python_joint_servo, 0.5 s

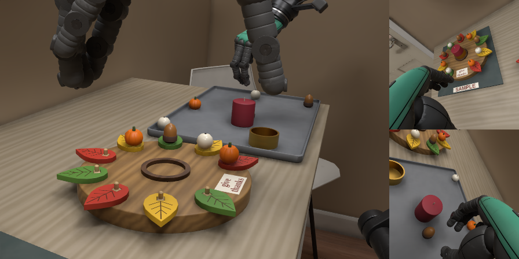R joints 57 122 -71 126 127 -34 -46, 335 -411 93, 0 1 -100, 85 53 0, 32, tips 15 24 124, 24 70 126, 7 71 126, -10 40 66, -22 39 60. L joints 58 78 -29 132 71 -87 47, 440 269 232, 0 0 -100, -100 0 0, 96, tips 15 12 123, 21 -106 124, 4 -106 125, -13 -107 122, -28 -104 102. Torso joints 235. Base. Camera 416 530 282, 4 -95 -32, -100 -7 6
right.servo_j([0.989, 2.132, -1.240, 2.205, 2.209, -0.586, -0.806])
right.gripper.move(0.032)
right.move_thumb(0.015, 0.024, 0.124)
right.move_index(0.024, 0.070, 0.126)
right.move_middle(0.007, 0.071, 0.126)
right.move_ring(-0.010, 0.040, 0.066)
right.move_little(-0.022, 0.039, 0.060)
left.servo_j([1.004, 1.358, -0.502, 2.301, 1.236, -1.511, 0.817])
left.gripper.move(0.096)
left.move_thumb(0.015, 0.012, 0.123)
left.move_index(0.021, -0.106, 0.124)
left.move_middle(0.004, -0.106, 0.125)
left.move_ring(-0.013, -0.107, 0.122)
left.move_little(-0.028, -0.104, 0.102)
torso.move(0.235)
base.move(0.000, 0.000, 0.000)

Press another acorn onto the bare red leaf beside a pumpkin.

right.servo_j([1.240, 2.297, -1.578, 2.035, 2.420, -0.885, -1.421])
right.move_little(-0.021, 0.039, 0.059)
